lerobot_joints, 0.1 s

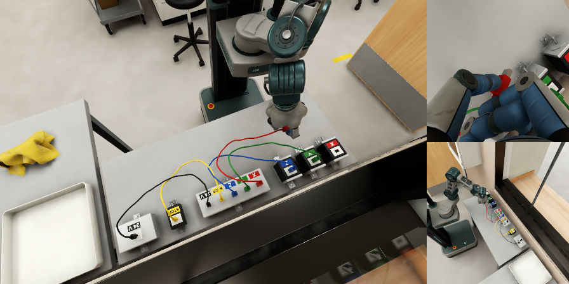R joints -43 86 15 115 -25 57 -29, 462 -24 120, 4 28 -96, 99 9 7, 8, tips 0 -7 157, -17 0 122, 0 20 159, 23 0 93. Torso joints 518. Base. Camera 691 -316 717, -38 7 -92, 27 96 -4
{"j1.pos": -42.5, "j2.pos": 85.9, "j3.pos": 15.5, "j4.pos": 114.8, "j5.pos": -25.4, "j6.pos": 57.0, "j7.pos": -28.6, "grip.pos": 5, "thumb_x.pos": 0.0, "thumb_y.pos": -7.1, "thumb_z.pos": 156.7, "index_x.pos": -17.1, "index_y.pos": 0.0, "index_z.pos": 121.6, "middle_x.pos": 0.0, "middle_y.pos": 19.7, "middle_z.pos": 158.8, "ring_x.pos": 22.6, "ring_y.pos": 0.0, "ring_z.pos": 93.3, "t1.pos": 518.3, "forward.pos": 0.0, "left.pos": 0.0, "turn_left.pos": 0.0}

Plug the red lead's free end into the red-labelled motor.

{"j1.pos": -55.7, "j2.pos": 78.6, "j3.pos": 10.1, "j4.pos": 115.2, "j5.pos": -4.8, "j6.pos": 50.5, "j7.pos": -26.1, "grip.pos": 0, "thumb_x.pos": 0.0, "thumb_y.pos": 9.6, "thumb_z.pos": 146.7, "index_x.pos": -24.2, "index_y.pos": 0.0, "index_z.pos": 106.7, "middle_x.pos": 0.0, "middle_y.pos": -5.0, "middle_z.pos": 145.4, "ring_x.pos": 23.5, "ring_y.pos": 0.0, "ring_z.pos": 98.1, "t1.pos": 518.1, "forward.pos": -0.1, "left.pos": 0.0, "turn_left.pos": 0.0}
